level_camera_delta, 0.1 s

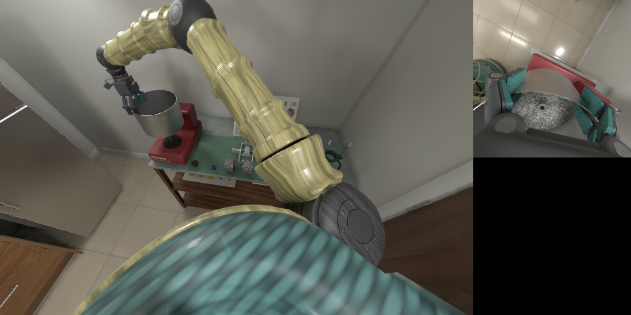R -514 487 711, -2 100 2, -1 -2 100, 96. Base. Head -39 52. Camera 839, 0 79 61, 100 0 0

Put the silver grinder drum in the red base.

R502498498500500494515 B500500500
